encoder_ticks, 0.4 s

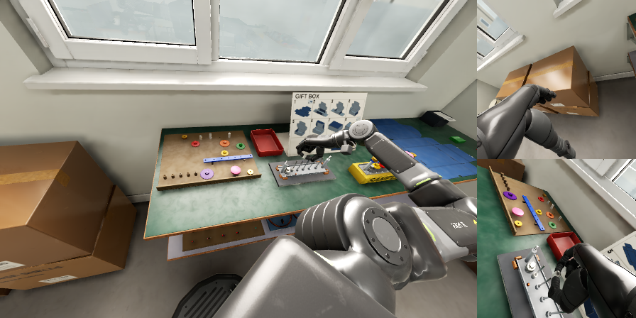R joints 114 132 -104 98 110 -60 -46, 215 -622 97, 8 7 -99, 99 10 8, 1, tips 18 35 106, 19 56 108, 6 45 62, -10 43 56, -22 42 51. L joints 110 66 -83 128 72 -84 63, 450 241 248, 0 0 -100, -100 0 0, 96, tips 15 12 123, 21 -106 124, 4 -106 125, -13 -107 122, -28 -104 102. Torso joints 196. Base. Head -46 41. Camera 120 -61 559, 42 -54 -73, -71 -70 10
3349,3552,867,3163,3304,1362,1526,1,18,35,106,19,56,108,6,45,62,-10,43,56,-22,42,51,3303,2800,1100,3507,2868,1097,2760,96,15,12,123,21,-106,124,4,-106,125,-13,-107,122,-28,-104,102,196,0,0,2048,1528,2518

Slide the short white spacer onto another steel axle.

3353,3560,850,3167,3302,1373,1516,0,19,41,103,20,51,105,6,45,62,-10,43,55,-21,41,51,3303,2800,1100,3507,2868,1097,2760,96,15,12,123,21,-106,124,4,-106,125,-13,-107,122,-28,-104,102,196,0,0,2048,1528,2518
